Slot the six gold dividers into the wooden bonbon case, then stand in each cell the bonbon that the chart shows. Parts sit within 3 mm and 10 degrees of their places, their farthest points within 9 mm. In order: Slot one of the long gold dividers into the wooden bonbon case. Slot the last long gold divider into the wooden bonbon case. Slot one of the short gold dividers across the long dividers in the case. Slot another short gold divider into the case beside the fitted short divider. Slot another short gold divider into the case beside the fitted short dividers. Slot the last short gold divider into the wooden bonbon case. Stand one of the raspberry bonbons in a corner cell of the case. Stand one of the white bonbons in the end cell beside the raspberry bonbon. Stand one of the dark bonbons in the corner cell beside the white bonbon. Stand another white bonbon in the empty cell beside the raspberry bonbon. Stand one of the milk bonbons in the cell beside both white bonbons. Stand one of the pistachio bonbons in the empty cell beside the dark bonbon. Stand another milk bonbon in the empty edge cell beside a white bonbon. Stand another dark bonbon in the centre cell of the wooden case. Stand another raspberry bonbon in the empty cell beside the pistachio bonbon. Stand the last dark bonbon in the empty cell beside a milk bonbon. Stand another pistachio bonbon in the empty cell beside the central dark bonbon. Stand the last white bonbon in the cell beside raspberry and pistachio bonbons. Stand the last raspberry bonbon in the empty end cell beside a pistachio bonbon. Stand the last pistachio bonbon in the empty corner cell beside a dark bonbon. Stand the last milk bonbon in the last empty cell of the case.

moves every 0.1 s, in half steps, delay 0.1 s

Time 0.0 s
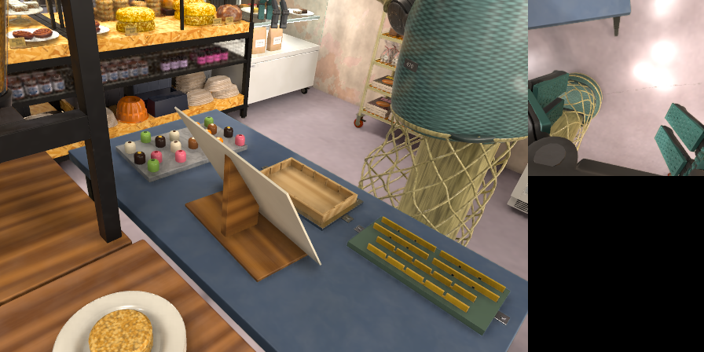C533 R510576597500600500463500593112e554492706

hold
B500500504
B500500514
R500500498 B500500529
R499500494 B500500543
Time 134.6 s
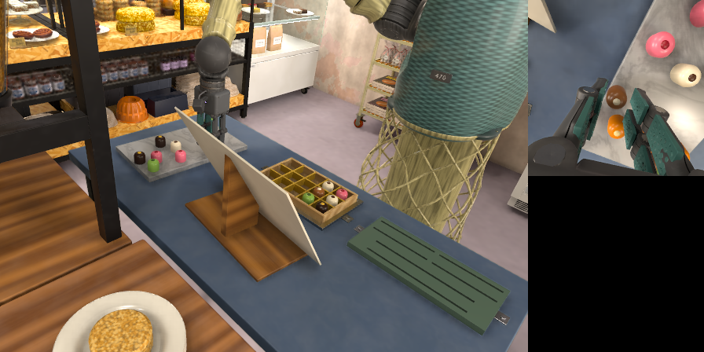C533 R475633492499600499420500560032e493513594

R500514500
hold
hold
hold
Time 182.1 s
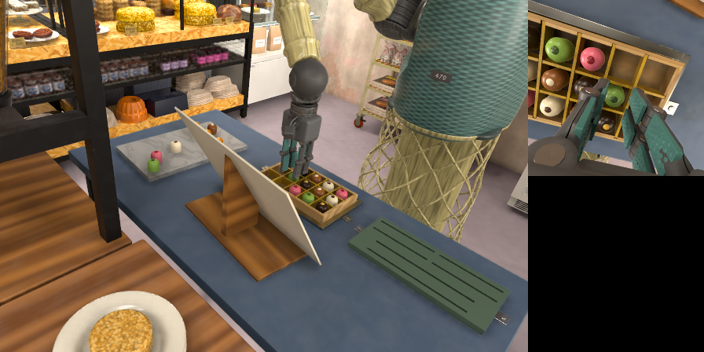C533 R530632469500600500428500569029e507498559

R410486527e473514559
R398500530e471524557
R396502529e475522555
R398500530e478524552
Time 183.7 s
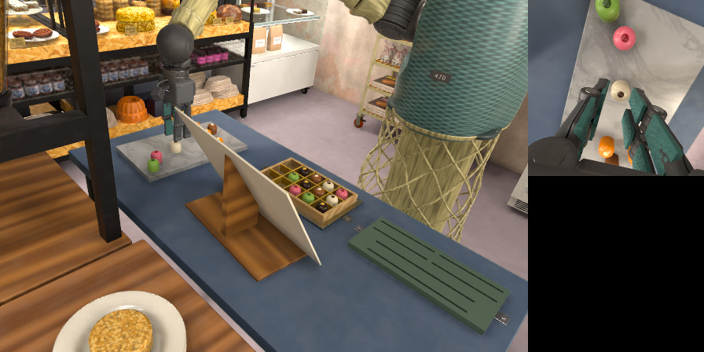C533 R451629493500600500428500570029e492516592

hold
hold
hold
hold
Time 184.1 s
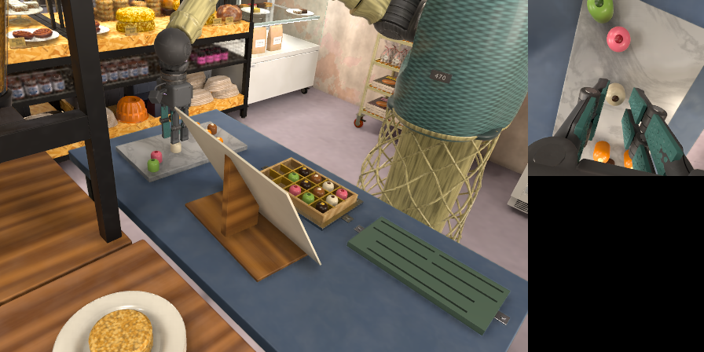C533 R450631493499600500428500570029e491517592

hold
R502498498
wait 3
R502504500500500500503
R502510500
R502516500
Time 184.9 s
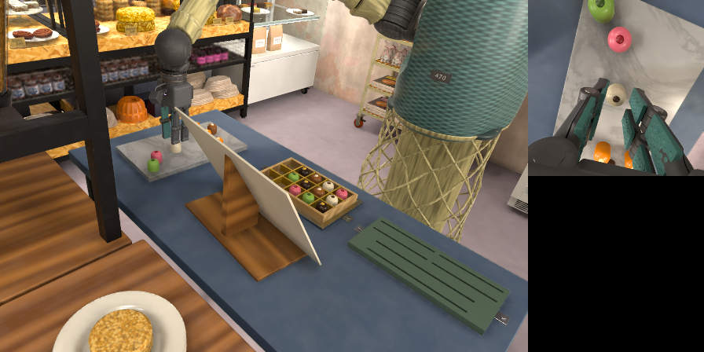C533 R451631493499600500428500570032e491517591

R500516498
R500516498
R502512500
R502508500
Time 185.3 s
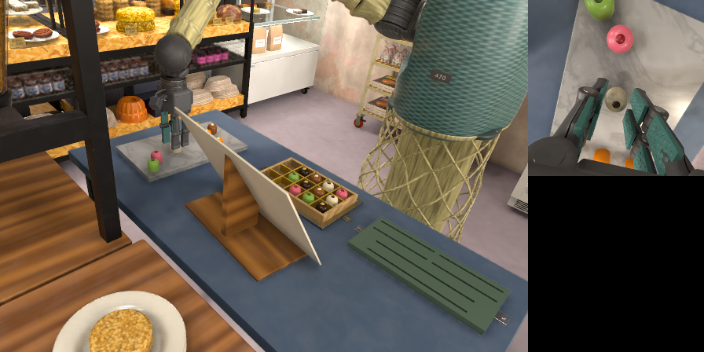C533 R450635493499600500428500570032e491519590

hold
hold
hold
R502498500500500500491
hold
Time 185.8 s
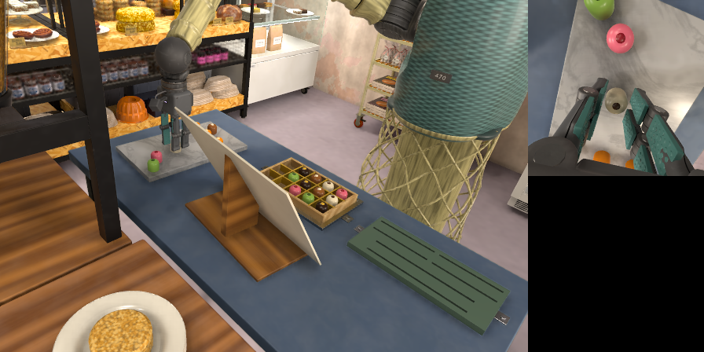C533 R450636493499600500428500570032e491519590

hold
hold
hold
R502498500500500500496
hold
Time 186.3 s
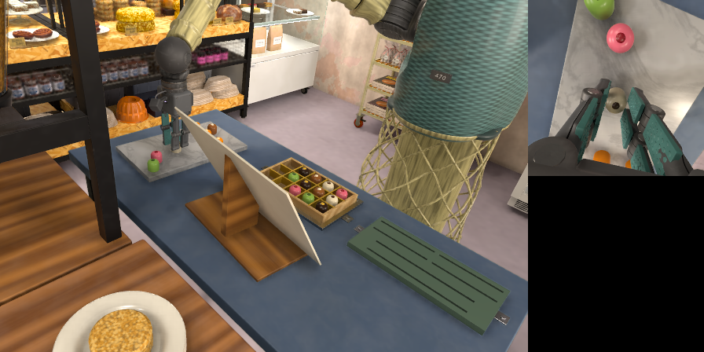C533 R451636493500600500428500570025e491519590

hold
R500484500e499500508
R502468498
R506448499
R517440496
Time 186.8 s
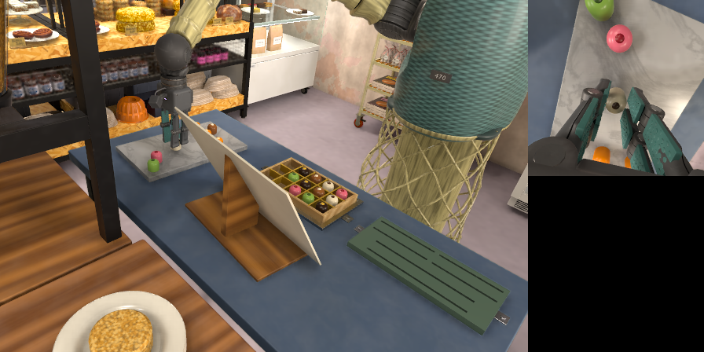C533 R451633493500600500428500570025e491518591

R552454490e510470513
R587476484e511470505
R603492478e513470494
R608498473e512472481
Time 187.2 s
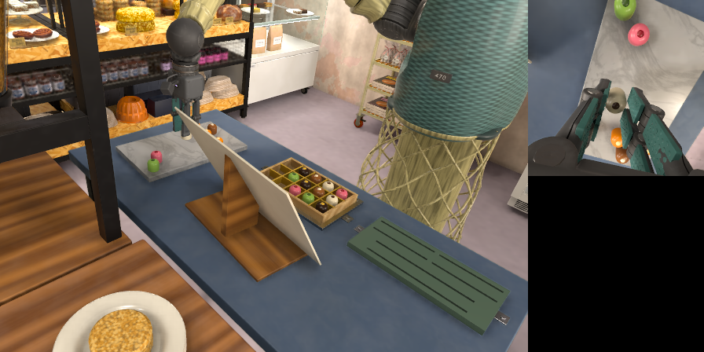C533 R461624491499600499428500570025e493512594

R609500467e514474471
R609500463e515474462
R606502461e516476454
R604500456e517478448
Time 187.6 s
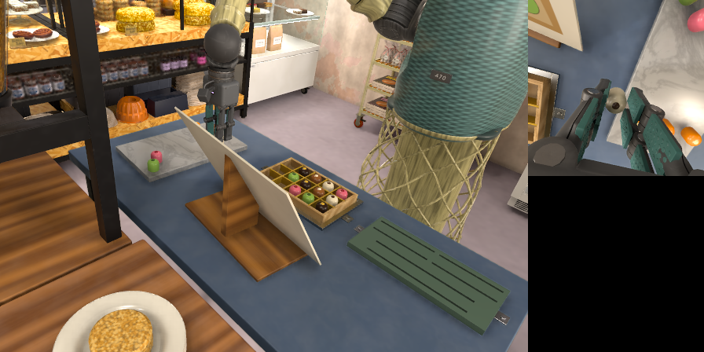C533 R483624485499600500428500570025e496505588

R601500450e519480440
R599502448e522482434
R598502444e525484429
R594502441e527488427
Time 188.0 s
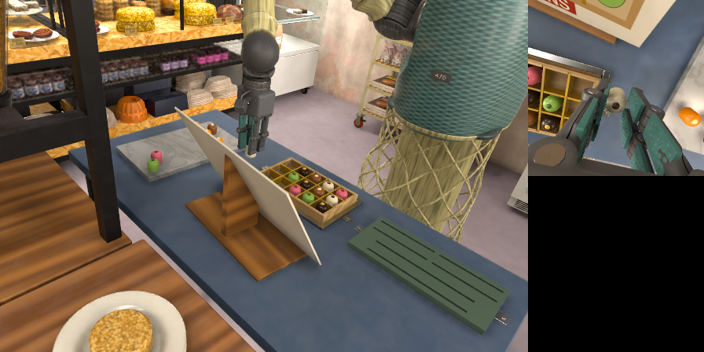C533 R505624474499600500428500570025e501500575

R582512444e525496427
R568524452e520504432
R540532473
R513532490
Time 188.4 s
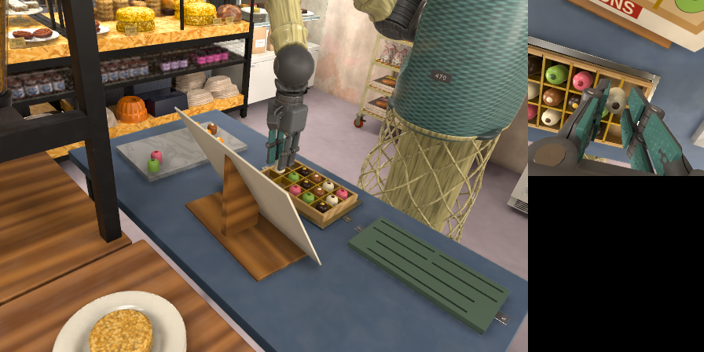C533 R523627462499600500428499570025e507499559

R500520500
hold
R500498500500498500500
hold
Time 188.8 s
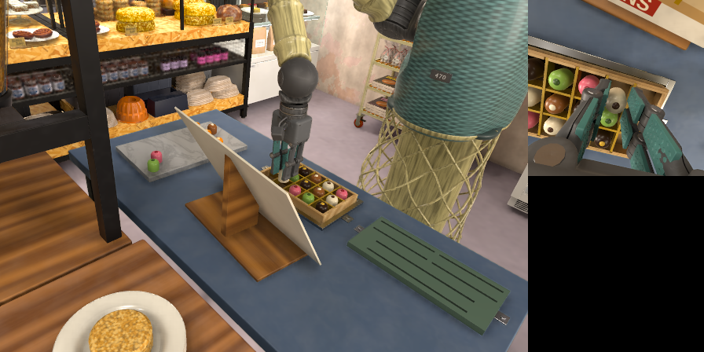C533 R524631461500600499428500570025e507501555

hold
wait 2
R500500502
hold
hold
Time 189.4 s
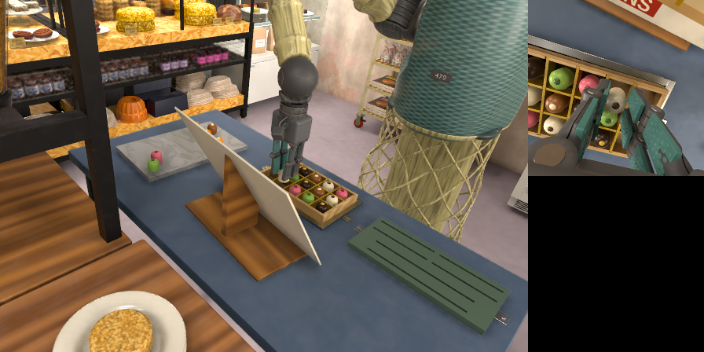C533 R524631461500600500428500569025e507501555

hold
R500508500
R500516500
R500524500
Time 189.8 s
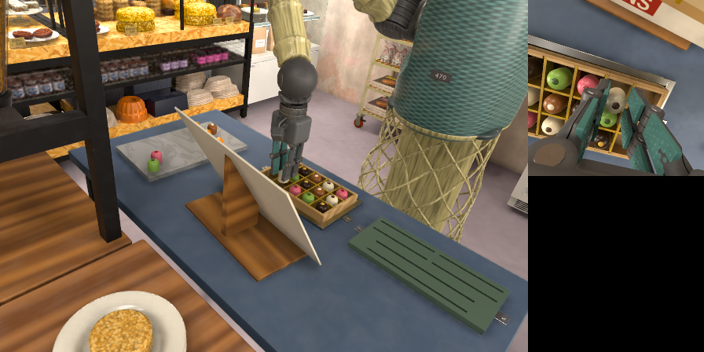C533 R524632462500600500428500569025e507501555

R500524500
R500520500e497514494
R500512498e496512498
hold
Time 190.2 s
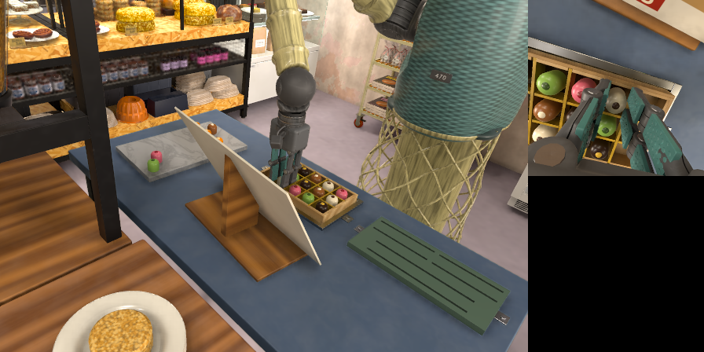C533 R524637461500600500428500569025e506503553

R502500500
hold
hold
hold
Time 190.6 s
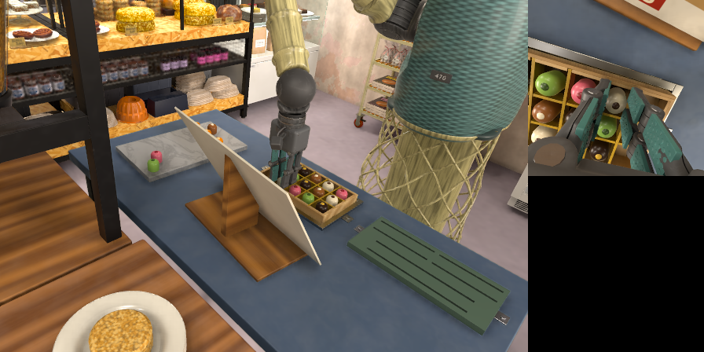C533 R524637461500600500428500569025e506504553

R500500500500500500510
R500500500500500500503
hold
hold
